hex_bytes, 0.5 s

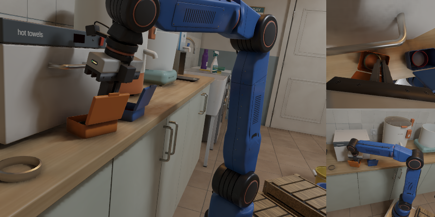R -132 189 614, -22 96 15, 55 0 84, 7. Camera 211, 2 22 97, 99 -11 0

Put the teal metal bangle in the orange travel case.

800800800800800800D48
